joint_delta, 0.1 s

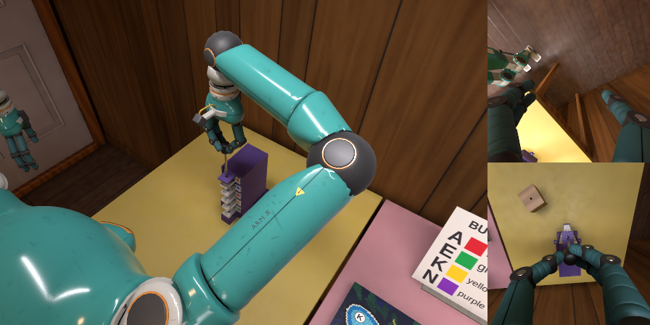R joints 132 59 -81 99 119 -93 -11, 451 -91 303, 0 4 -100, 17 98 4, 9, tips 0 -14 145, 12 8 146, -12 16 147. L joints 86 135 -74 130 -67 73 62, 281 459 170, 3 -4 -100, 68 73 -1, 102, tips 0 60 146, 12 -59 147, -12 -59 147. Torso joints 429. Base. Camera -24 -402 832, 61 34 -72, 48 -88 0

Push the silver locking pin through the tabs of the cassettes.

R474504495530479528512491t500511495i500496499m500488495 L500500500500500500500501t500500500i500500500m500500500 B500500500
